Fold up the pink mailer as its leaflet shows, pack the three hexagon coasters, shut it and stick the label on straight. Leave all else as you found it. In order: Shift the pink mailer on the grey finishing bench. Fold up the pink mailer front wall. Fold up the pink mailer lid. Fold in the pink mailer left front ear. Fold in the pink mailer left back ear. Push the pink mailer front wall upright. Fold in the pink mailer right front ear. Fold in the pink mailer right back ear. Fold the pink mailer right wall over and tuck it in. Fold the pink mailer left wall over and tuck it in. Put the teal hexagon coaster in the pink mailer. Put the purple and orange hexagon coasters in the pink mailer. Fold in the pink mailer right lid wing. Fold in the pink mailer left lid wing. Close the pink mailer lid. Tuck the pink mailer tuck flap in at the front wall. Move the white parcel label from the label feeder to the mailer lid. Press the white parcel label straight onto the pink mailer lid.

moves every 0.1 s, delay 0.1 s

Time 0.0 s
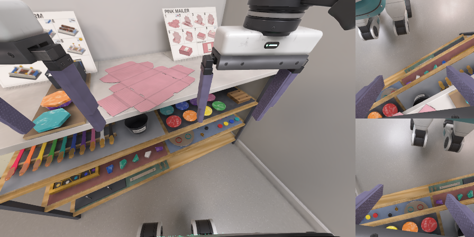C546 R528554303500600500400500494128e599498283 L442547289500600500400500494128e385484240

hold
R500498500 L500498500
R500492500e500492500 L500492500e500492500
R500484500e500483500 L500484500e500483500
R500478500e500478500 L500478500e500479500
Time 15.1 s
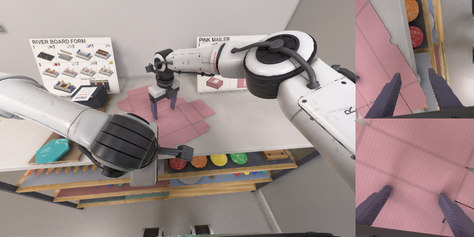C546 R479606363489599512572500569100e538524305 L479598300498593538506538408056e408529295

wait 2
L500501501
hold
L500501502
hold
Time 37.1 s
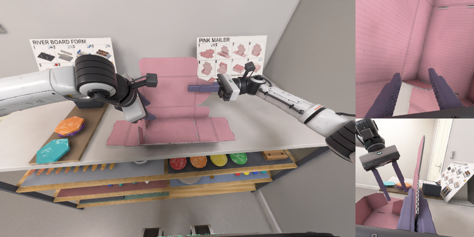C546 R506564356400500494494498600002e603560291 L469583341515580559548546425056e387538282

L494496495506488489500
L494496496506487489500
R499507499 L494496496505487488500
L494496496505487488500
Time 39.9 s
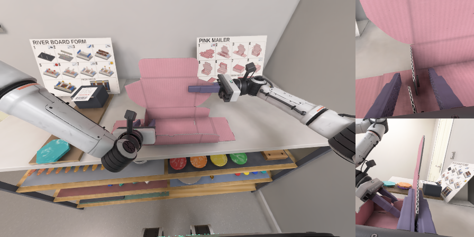C546 R507564355400499494494498600002e604560290 L461602346498551586600499503056e412512293

L501502508
L501500505
hold
hold
R500501501500500500500
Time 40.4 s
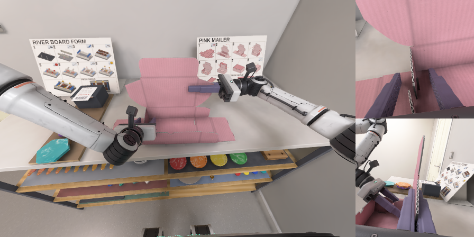C546 R507564355400500495495498600002e604560290 L461602348498552586600500502056e411513292

hold
hold
hold
hold
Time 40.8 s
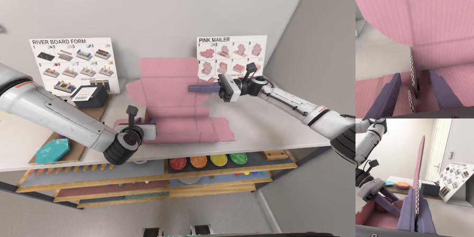C546 R507564355400499496496497600002e604560289 L461602348498552586600500503056e411513292

R500500500500500500500
hold
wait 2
R500501500499499500510 L500501501500499500460
R499503499498499500508 L500501501500499500460
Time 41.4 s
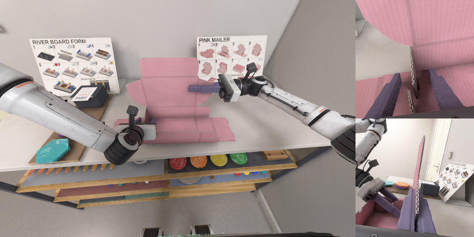C546 R507564355400499496496497600002e604560289 L461602348497552586600500503056e411513292

R498506497497498499500 L500500501501500500460e498506501
R497507496497498499500 Le497507501
R499502499 L500501500500500500460
L500501500500499500480
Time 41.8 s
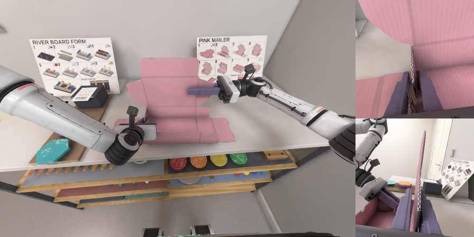C546 R506566354400500494494500600011e604561290 L461603348498551586600500503016e410515292

hold
hold
hold
Le497504500
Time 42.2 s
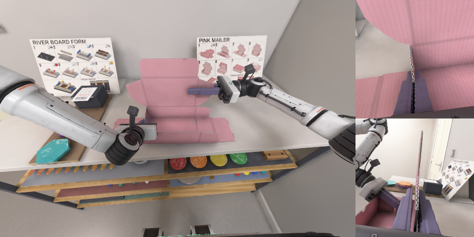C546 R506566354400500494494500600010e604561290 L461603348497551586600500503002e410515292

Le494508500
Le493509500
R502499500 Le494508500
R520496501500500499500 Le494509500
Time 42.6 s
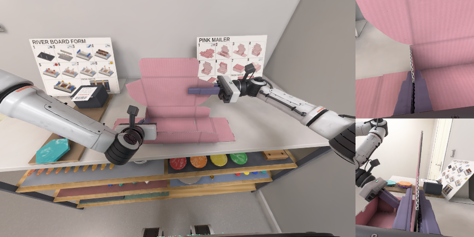C546 R507565354400500494494500600010e604560290 L461602348497551586600500503002e407517292

R539491502500500496500
R536487502500500490500 L499504501e497508501
R520485502500500485500 L500506501500500500500
R510484502501500482500 L499507500
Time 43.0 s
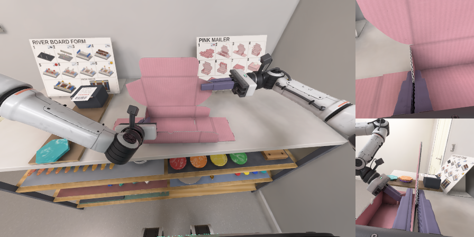C546 R520560355401514494494500600010e609552288 L461602348497551586600500503002e406519292

R508485503501501481500
R507485503501501482500
R505486501501501482500
R503491492501501482500
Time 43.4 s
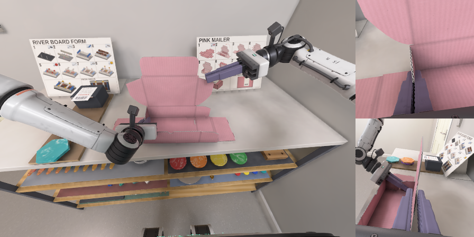C546 R523553356409541496496500600010e610539289 L461602348497551586600500503002e406519292

R502496481502500482500
R501501473503500482500
R499504468503501482500e512478485
R499509466503501482500
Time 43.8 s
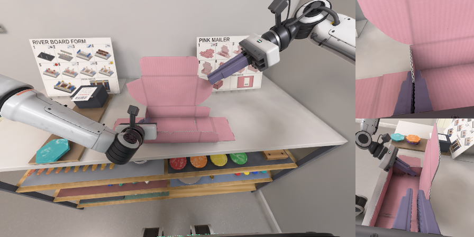C546 R524553344424565500496496600010e614529284 L461602348497551586600500503002e406520292

R499513467503500482500
R499520467502500482500
R499525467502501482500
R499529467502501482500
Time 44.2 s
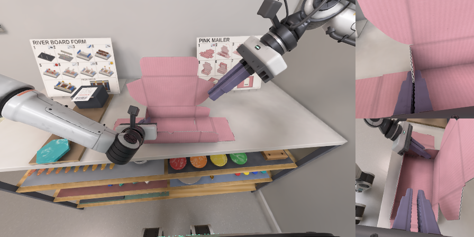C546 R524562329445583505496492600010e617524280 L461603348497551586600500503002e406520292

R499529467502501482500
R500531469502501482500e492486504
R502534473502502482500
R503538480502502482500
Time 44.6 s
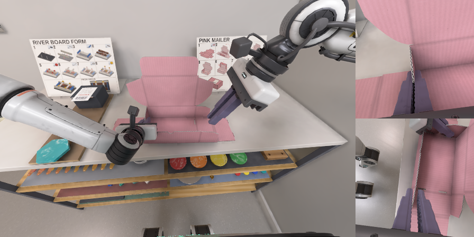C546 R524575316470595510496489599010e614518282 L461602348497551586600500503003e406520292

R504542486502502482500
R507547492502501485500
R511548497502501489500
R515541509500501494500e497512507
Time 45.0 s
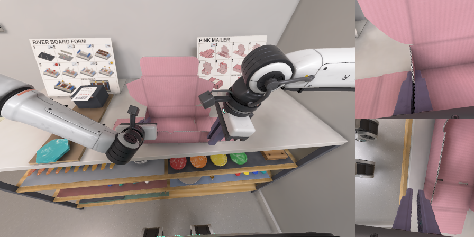C546 R527596311492599514496486599010e606520289 L461602348497551586600500503002e406520292

R515531521
R508517531499500502500
R498506537499500503500
R486500537498500503500
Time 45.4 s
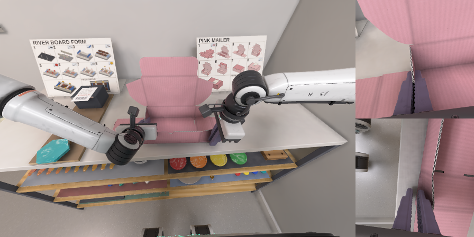C546 R531605321492599512496487599010e607524290 L461603348496551586600500504002e406520292

R477499533496499503500
R469499524495499502500
R465500514494500501500
R466501501493500499500e463498518
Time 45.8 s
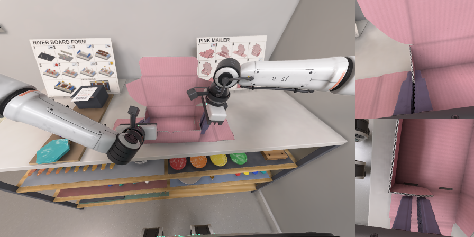C546 R520604333489599505495495600010e596526297 L461603348496551586600500504002e406520292

R469501491494500497500
R474500484495500495500
R480497482497500495500
R493484497504500499500
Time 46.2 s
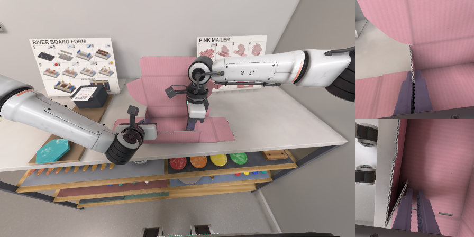C546 R507604328496600496495504600010e579524304 L461602348497551586600500503002e406520292

R505468514510500504500
R511457515512500506500
R513456509511500505500
R523473514509500505500
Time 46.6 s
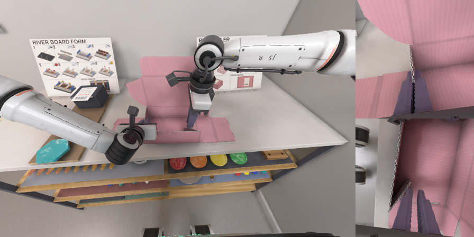C546 R509589332490599510495489599010e585519301 L461603348497551586600500503002e405520292

R535493523508499507500
R542503527508498509500e546514475
R543504527508497509500
R542505528508498508500
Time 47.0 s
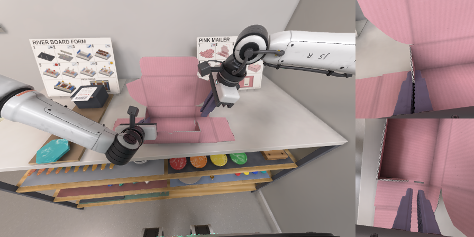C546 R525585342478595523496476597010e603520292 L461603348497551586600500503002e406520292

R539507530507498507500
R527511536506498506500
R513518542505499505500
R495524537504499503500
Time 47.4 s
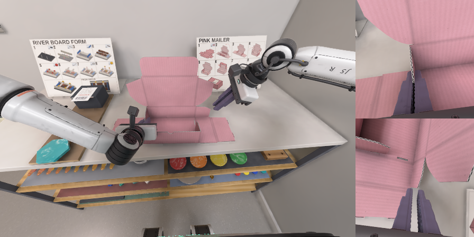C546 R539590359466589532496465594010e614530284 L461603348497551586600500503002e406520292

R481527527503500502500
R480521503502501499500e490502510
R486511478502502495500e500493499
R487503466502503493500e503489496
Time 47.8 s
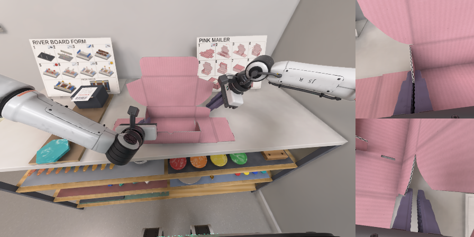C546 R533599361468588535496462592010e610531288 L461603348497551586600500503002e406520292

R485501465501504492500
R479500470500504491500
R473500475500504490500
R469498482500503491500
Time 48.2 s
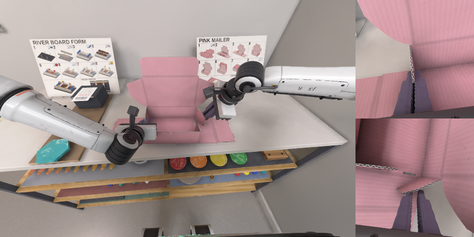C546 R524599347482591538496460592010e604526292 L461603348498551586600500502002e405520292

R466497490500503493500
R468497501501502495500
R470497509501501497500
R476498516
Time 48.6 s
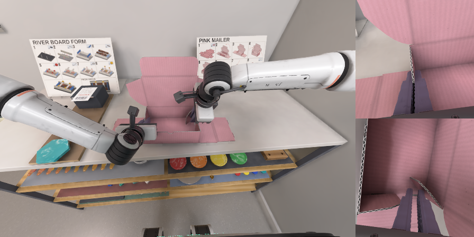C546 R512597345491591540496459591010e591523299 L461603348497551586600500504002e406520292

R481499519e478499508
R489500514e488498504
R496500506
hold
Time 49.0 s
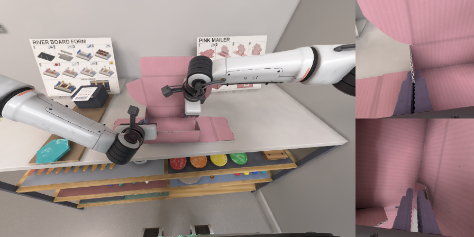C546 R505597351492591540496460591010e581522303 L461603348496551586600500504002e406520292

hold
R502489495497500500540
R504476488494500500540
R505471485494500500540
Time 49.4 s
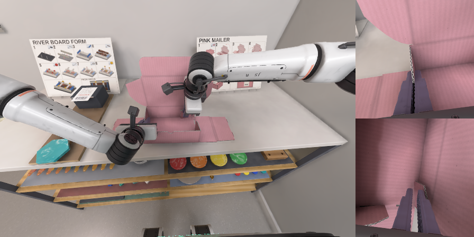C546 R505593349491592537496462593010e582522303 L461603348497551586600500504002e406520292

R508475485493500500540
R524486486491500499540
R541496487490500499520
R548501487490500499500
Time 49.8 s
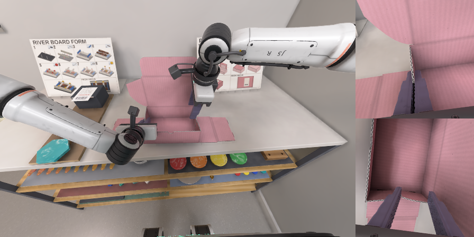C546 R516584342492597524496475597056e592518298 L461603348497552586600500504002e406520292

R549502488490500498500
R549503490491500498500 L499505500500500499500
R549505492491500499500e529506480 L499505500500500498500
R549507495492499499500e526506480 L499504500500500497500
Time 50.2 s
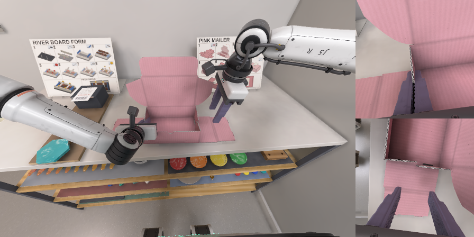C546 R538585338493599511495489599056e606521290 L461603348498551586600499503002e405520292

R549508497494498499500e524507480 L499504500500500497500
R549510497494499499500 L499503500501500497500
R546512497495499499500 L499503500501500496500
R529522498496499501500 L500503500500500496500e505491500
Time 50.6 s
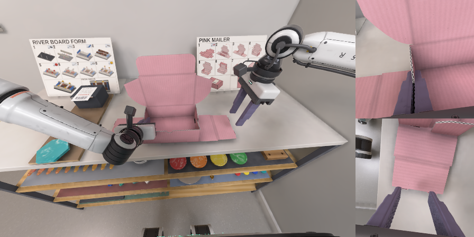C546 R560590336494600502493497600056e616525281 L461603348500551586600494503002e402521291

R511531499497499504500 L499502500500500496500e519478502
R498537500499500505500 L500502500500500496500e524474502
R491536500500500505500 L500501500500499496500e525476501
R486519500500500505500 Le517486501
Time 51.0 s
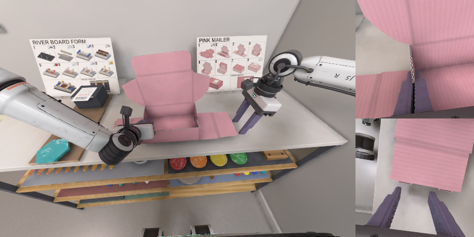C546 R561604336487599499492500600056e618531280 L461603348503551586599488504002e411510291

R485498500500500505500
R486483500500500504500 L499501499
R487476499501500503500
R483473500504498502500 L502501500500500500500
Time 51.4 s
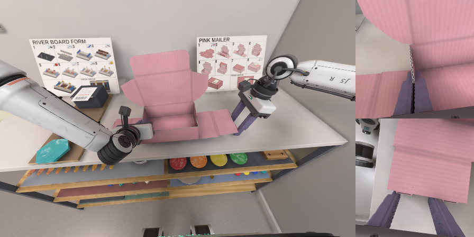C546 R556601336482598499492500600056e618531280 L460603348502551586599489504002e413509291

R478474500508495502500 L503502500500500501500e498506502
R474479499512493501500 L503502500500500501500e495509502
R473485499514491500500 L503502500500500500500e495510502
R476489501515490498500 L503503500500500500500e496509502
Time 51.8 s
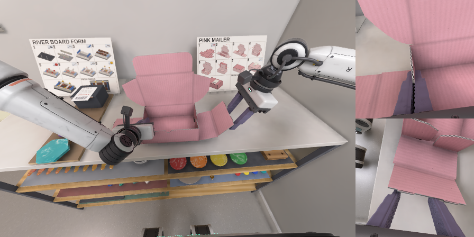C546 R546590335479597514483482597056e618527279 L461603348501551586600492503002e412510291

R480493502515490496500 L502503500500499501500e498509503
R482495502515491494500 L501504501500499502500e499510503
R482496501514490493500 Le499510503
R481498502513490492500 L501504501500499501500e498511503
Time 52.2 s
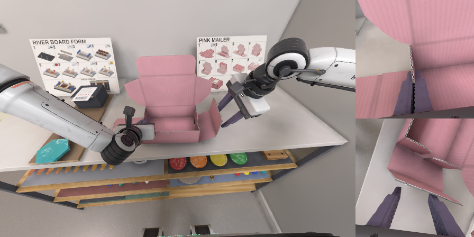C546 R537587336484593534467463587056e616525281 L461603348500551586600497502002e410512292

R481499502513490492500 L501504501500498501500e497512503
R480499502513490491500 L501505501500498500500e498512503
R478500502512490490500 L501505501500499500500e498511503
R475503503510491490500 L501505501500498501500e500512504
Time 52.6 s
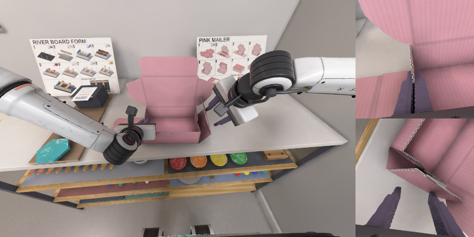C546 R530586337489586549452452574056e611523285 L461603348499551586600499502003e409515292

R474506502508491489500 Le498512503
R475507502508490489500
R477506503507490489500
R484507502504488489500
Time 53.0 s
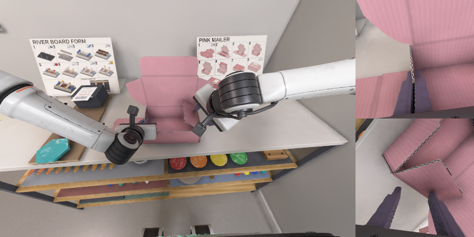C546 R518587338495579561433452557056e595519297 L461603348497551586600500503003e407517292

R490507502501486489500e488493505
R495506502500485489500
R495507501500485489500
R496508500500485488500
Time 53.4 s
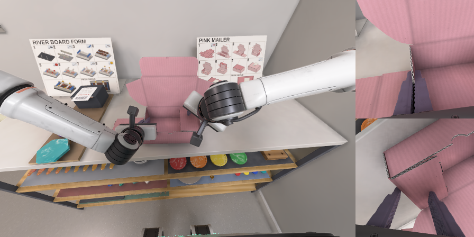C546 R515589338495578562417462542056e591517298 L461603348497552586600500503002e408517292

R495510499499485488500
R495514498498485488500
R496515498499485488500
R497514499499485488500
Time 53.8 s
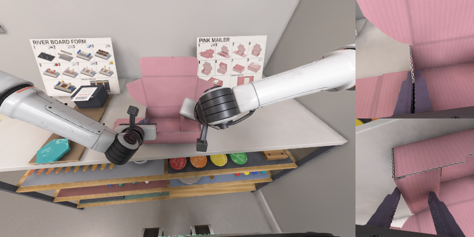C546 R513592339496578563405477522056e588516299 L461603348497552586600500503003e408517292

R497512499499485488500
R497512500499485488500
R498511500499486490500
R499508501499491494500
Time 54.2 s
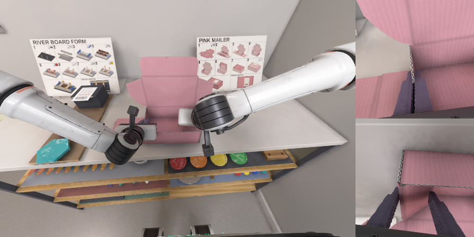C546 R512596338496578562400497497056e584515300 L461603348497552586600500503002e408517292

hold
hold
hold
R506510500498502499490
R512516499496504497490
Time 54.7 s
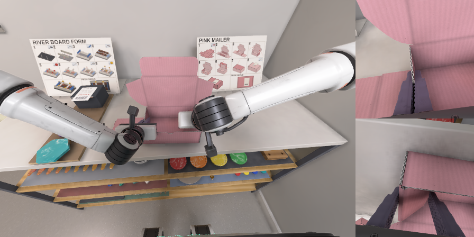C546 R512597338496579561400499495056e584515300 L461603348497552586600500503002e408517292

R515513500497504496460
R514505501499503497460
R510501501499502498460
R507498501499501499460
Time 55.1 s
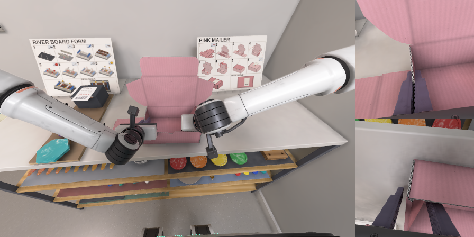C546 R517601337502581559400503499036e585516300 L462603348497552586600500503002e408517292

R504498502500501500475
hold
hold
R501500502500502498500
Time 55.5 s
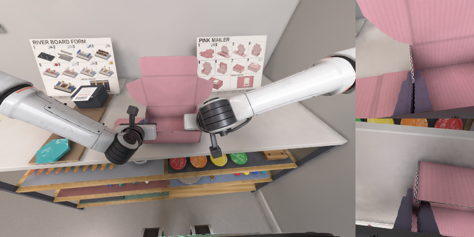C546 R518601337500581559400502498008e587516299 L462603348498552585600499503002e407517292

hold
hold
L500501501500500500500
hold
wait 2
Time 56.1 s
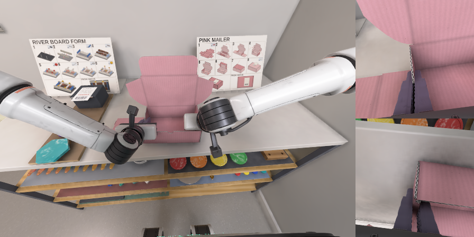C546 R518600337500581559400502498008e587516299 L462603348498552586600499503002e407517292

L500500500
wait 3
R501501501500502498510 L500500500500500500510
L500500500500500500508
hold
hold
R500501501500502499491
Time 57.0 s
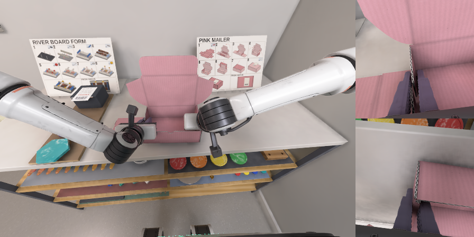C546 R518600337501581559400502498018e587516299 L462603348499552585600498502012e407517292

hold
hold
hold
R500500500500500499500
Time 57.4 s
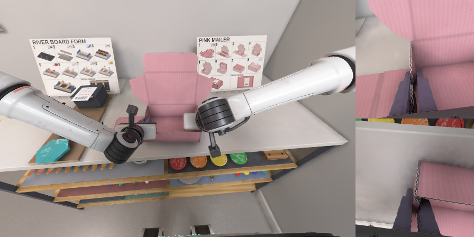C546 R518600337502581559400502499009e586516300 L462603348499552585600498503010e407517292

L499501500
R500501500 L499502500501499501500e500508502
L498501499501499502500e499510502
L499500499e497509501
L499487496500501502500
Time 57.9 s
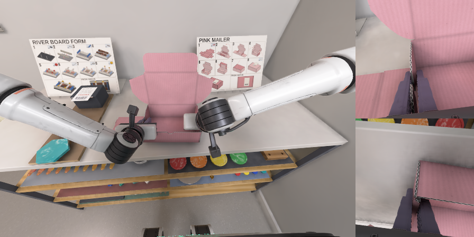C546 R518601337502581559400502499009e586516300 L461603348498552585600500503010e405519292

L500468491496504504500e482480484
L501455488494507506500e477470475
L501453487493508507500e481463471
L504465490493510507500e488467474
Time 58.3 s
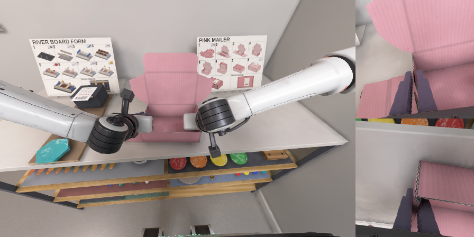C546 R518601337502581559400502499009e586516300 L461588344500558581600506495010e399511285

L510482495493513507500
L513492498493515507500
R500501500 L513494499494515507500
L512495499494515507500
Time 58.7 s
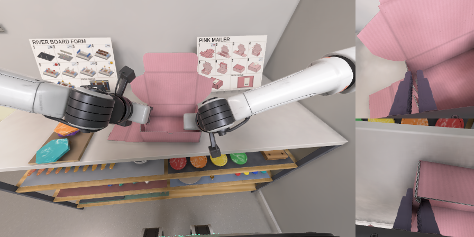C546 R518601337502581559400502499009e586516300 L466580341510568573594516472010e395499275

L513495498493516507500e496496494
R500501500500500500500 L513495498494516506500e496500496
R498502499500499501500 L513496499494517506500e500497497
R498502499500498501500 L515496499494517506500
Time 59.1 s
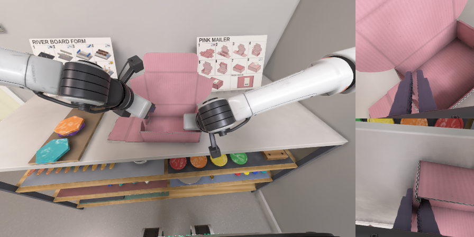C546 R518601337500581559400501499009e587516299 L472578341520576562583521448010e395497273

L517496498495518506500
L518498498496518505500
L519499499496518504500
L520499500496518503500
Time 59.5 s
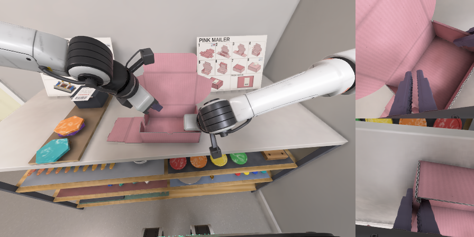C546 R518601337499581559400501498009e587516299 L480576340529582549564522426010e397497275

L522500500497519502500
L523501500498519502500
L524502500498519501500
L528503501498519500500
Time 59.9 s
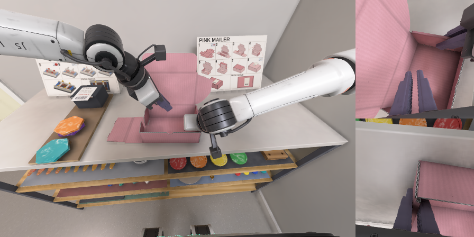C546 R518601337499581559400501498009e587516299 L491577340539585536539520410010e400502281

L531505503498519500500
L539508507499519499500
R500501500 L546511511499517498500
L543516510499514498500e534522522
